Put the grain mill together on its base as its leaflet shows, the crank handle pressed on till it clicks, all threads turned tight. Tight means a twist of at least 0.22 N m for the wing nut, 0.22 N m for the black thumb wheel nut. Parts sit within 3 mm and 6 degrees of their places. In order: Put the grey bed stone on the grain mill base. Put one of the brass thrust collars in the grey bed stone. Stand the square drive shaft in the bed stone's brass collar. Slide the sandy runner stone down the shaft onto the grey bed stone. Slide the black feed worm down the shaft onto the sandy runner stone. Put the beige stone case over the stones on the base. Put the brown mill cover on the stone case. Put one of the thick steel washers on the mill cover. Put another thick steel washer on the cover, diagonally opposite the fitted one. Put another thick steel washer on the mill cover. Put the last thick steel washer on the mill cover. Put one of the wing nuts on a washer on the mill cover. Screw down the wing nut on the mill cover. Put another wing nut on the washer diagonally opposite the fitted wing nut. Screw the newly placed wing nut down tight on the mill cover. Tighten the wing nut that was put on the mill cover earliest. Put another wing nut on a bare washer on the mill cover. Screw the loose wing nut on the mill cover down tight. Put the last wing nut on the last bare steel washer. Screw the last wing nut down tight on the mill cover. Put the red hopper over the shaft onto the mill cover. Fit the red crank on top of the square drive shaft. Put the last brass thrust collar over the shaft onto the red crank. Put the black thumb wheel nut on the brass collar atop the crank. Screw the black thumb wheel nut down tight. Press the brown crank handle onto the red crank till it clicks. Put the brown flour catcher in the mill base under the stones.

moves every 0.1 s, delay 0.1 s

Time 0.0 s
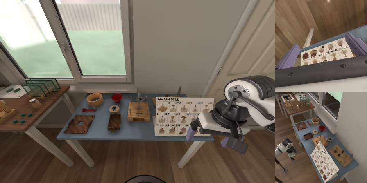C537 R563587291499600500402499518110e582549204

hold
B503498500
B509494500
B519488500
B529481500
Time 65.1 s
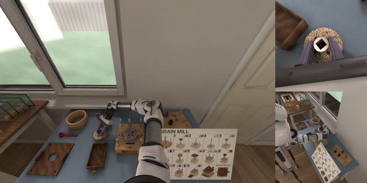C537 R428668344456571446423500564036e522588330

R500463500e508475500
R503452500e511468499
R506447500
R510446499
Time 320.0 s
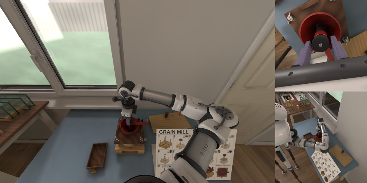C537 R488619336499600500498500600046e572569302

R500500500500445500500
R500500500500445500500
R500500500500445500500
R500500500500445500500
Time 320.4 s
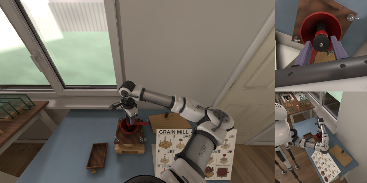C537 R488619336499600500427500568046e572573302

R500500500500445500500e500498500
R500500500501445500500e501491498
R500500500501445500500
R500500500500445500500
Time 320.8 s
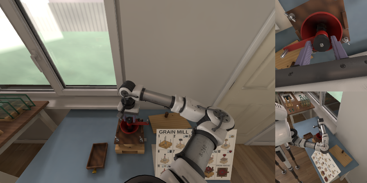C537 R488619336499600500400499495046e572572302

R500500500500445499500
R500501500500445499500
R500500500500449500500
R500500500500467500500
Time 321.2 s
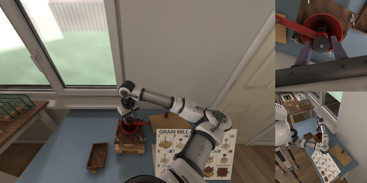C537 R488619336500600499433499426046e572575303

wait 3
R500500500500500500460
R500500500500500500460
R500500500500500500460
hold
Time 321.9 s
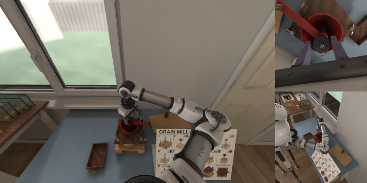C537 R488619336500600500441500419046e571575303

hold
R501500501500500500464
hold
hold
R501500501500512500500
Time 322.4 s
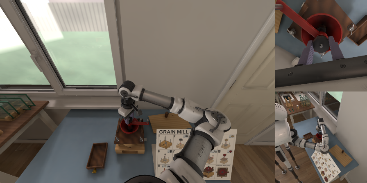C537 R488619336500600499442499419036e572575303

R500500501500532500500
R501500501500547500500
R501500501500553500500
R501500501500554500500
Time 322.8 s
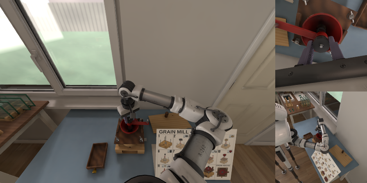C537 R488619336500600500407499464036e572572302

R501500501500554500500e500493499
R501500501500553500500
R501500501500553500500
R501500501500553500500
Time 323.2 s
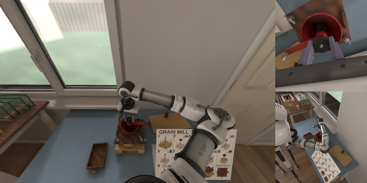C537 R488620336500600500408500538036e572569302

R501500501500554500500
R501500501500554500500
R502500501500554500500
R502500501500553500500
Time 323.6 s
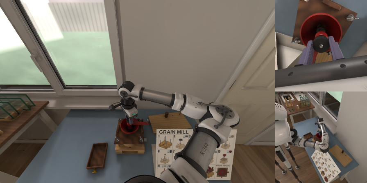C537 R488620336499600500460500592036e572564301

R502500501500553500500
R502500500500554500500
R502500500500554500500e500490497
R502500500500553500500
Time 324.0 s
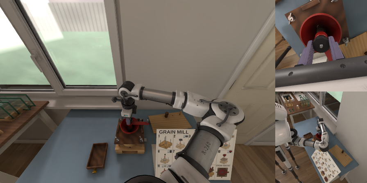C537 R488620336499600500535500594036e572560300

R501500500499553500500
R501500500499554499500
R501500499499554499500
R501500499499547500500
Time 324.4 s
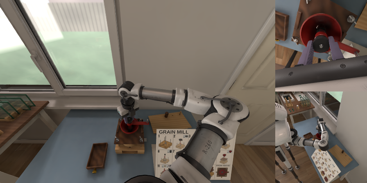C537 R488620336500600500590500543036e571554299

R501500499500535500500
R501500499500526500500
R500500500500523500500
R500500500500522500500
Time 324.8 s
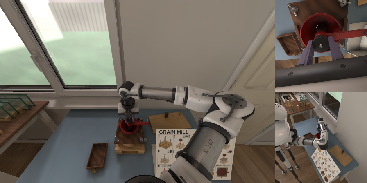C537 R488620336500600500600500501035e570550298

R500500500500522500500
R500500500500522500500
R500500500500522500500
R500499500500519500500
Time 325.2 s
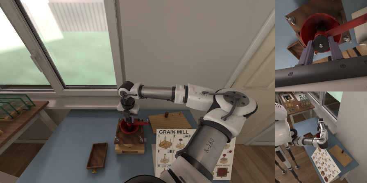C537 R488620336500600500595500470035e569547298

R500499500500514500500
R500499500500510500500e500503501
R500499500500508500500
R500499500500508500500e503510502
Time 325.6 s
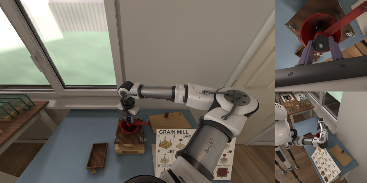C537 R488620336500600500589500455035e569547298

R500499500500508500500e504512502
R500499500500508500500
R500499500500507500500
R500499500500508500500
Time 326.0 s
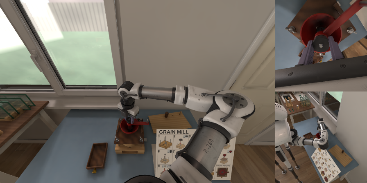C537 R488620336500600500584500446035e570550298

R500499500500508500500
R500499500500508500500
R500499500500508500500
R500499500500508500500
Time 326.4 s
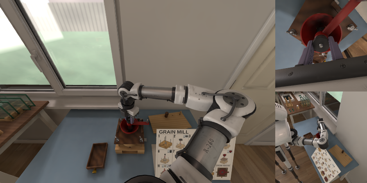C537 R488620336500600500578500437035e570549298

R500499500500508500500
R500499500500508500500
R500499500500508500500
R500499500500508501500
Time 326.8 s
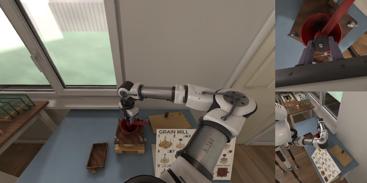C537 R488620336500600500571500429035e569548298

R500499500500508501500
R500499500500509500500
R500499500500509500500
R500499500500508500500
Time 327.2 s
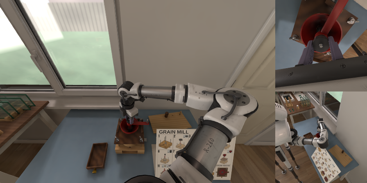C537 R488620336500600500562500422035e569547298

R500499500500508500500
R500499500500508500500
R500499500500508500500
R500499500500509500500e503504500
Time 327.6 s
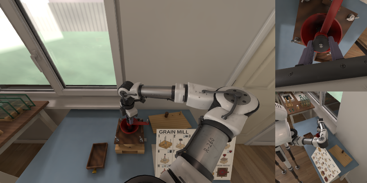C537 R488620336500600500554500416035e569546297

R500499500500509500500
R500499500500508501500e503509501
R500499500500508501500e502511502
R500499500500509500500
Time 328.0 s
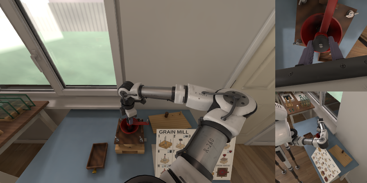C537 R488620336500600500545500411035e570549298

R500499500500509500500
R500499500500509500500
R500500500500497500500
hold
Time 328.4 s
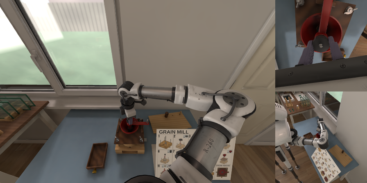C537 R488620336500600500539500408035e570549298

hold
hold
hold
R500500500500499500512
hold
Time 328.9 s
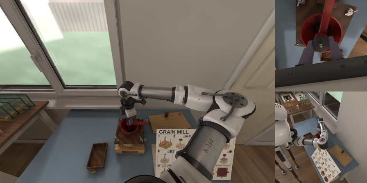C537 R488620336500600500542500409034e570550298

hold
hold
hold
hold
R500489500
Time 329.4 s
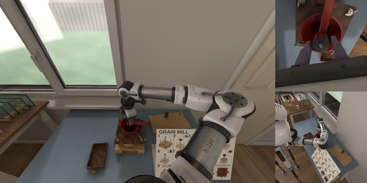C537 R488620336500600500542500409046e570550298

R500477500
R502462501e500489494
R506455504500499500500e504501496
R520466513500496500500e509510494
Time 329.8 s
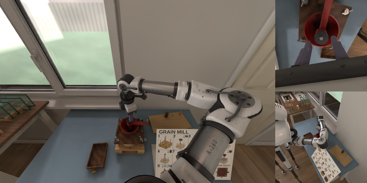C537 R489606337500600500543500410046e570547296

R533486522500493500500e512513491
R540508527500491500500
R540523527500491500500e513514489
R539531526500491499500e511514491
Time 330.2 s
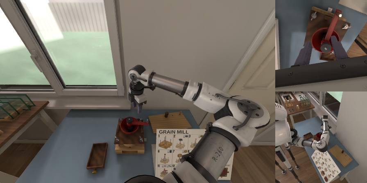C537 R504606347499600500553501415046e576553292

R539532526500491499500
R539532526500491500500
R539532527500491500500
R539532527501491500500
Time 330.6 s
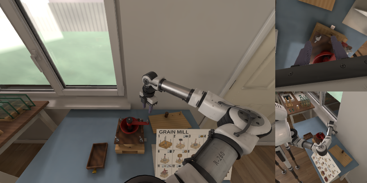C537 R520620359499600500564500423046e580561290

R538532526501492500500
R539531526501492499500
R539531527500491499500
R539531527500491500500
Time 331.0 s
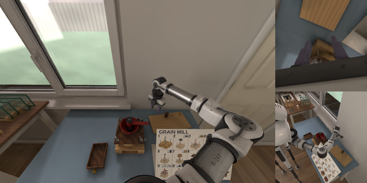C537 R537632370500600500573500432046e580569291

R538532527501491500500
R538531527501491499500
R538531526501492499500
R538531526501492500500
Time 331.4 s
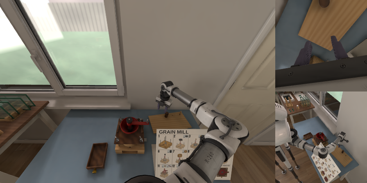C537 R553645381500600500581500442046e578577295

R536529525501492500500
R527523520501493499500
R518515513500496499500
R509507507
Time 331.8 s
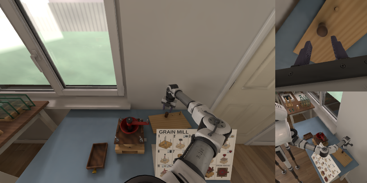C537 R565655390500600501586500450046e574583300

R503502503501499500500
hold
hold
hold
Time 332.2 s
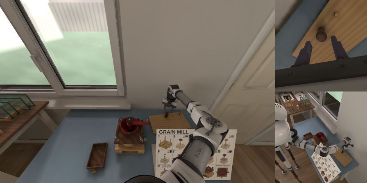C537 R566656390500600501587500451046e573583300

hold
R499500500
R499499501
hold
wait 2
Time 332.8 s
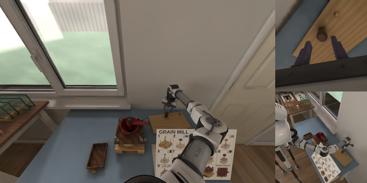C537 R566655391500600501587500451046e573583301

R500508499
R501516499
R501523499
R501524499
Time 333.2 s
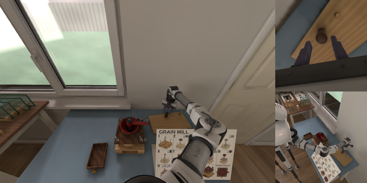C537 R566661390500600501587500451046e573586301

R500520499
R500513500
R500506501
hold
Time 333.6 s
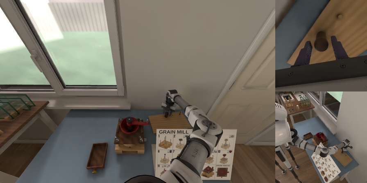C537 R566667390500600501587500451046e572589301

hold
R500500500500501500460
R500500500500501500460
R500500500500500500460
hold
